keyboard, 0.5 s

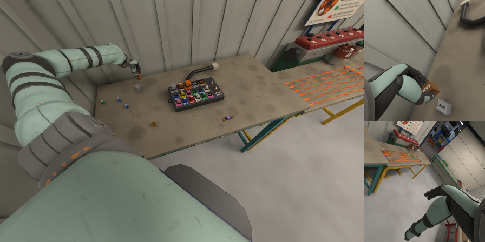R 580 197 -67, 0 100 0, 87 0 50, 81, tips 13 -10 103, 18 89 104, 3 90 105. L -281 455 633, 0 100 0, -22 0 -98, 19, tips 13 -22 104, 17 -53 105, 3 -54 105. Base. Camera 555, -3 84 54, 100 3 0

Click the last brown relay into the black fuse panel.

L> d117 r9 s2 q9 x15
